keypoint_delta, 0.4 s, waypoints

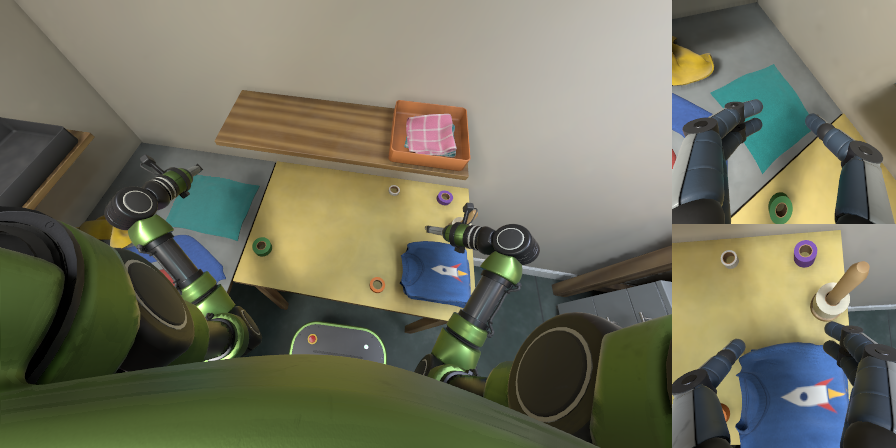R 337 703 340, 8 85 52, 99 -1 -14, 88, tips 0 -53 145, 12 52 147, -12 52 147. L -439 600 454, -32 71 63, 77 -20 61, 47, tips 0 33 145, 12 -31 146, -12 -32 147. Base. Camera 869, 0 89 46, 100 0 0

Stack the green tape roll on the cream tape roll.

R356501494453500462460502534t500499500i500500500m500501500 L500500500t500500500i500500500m500500500 B500500500
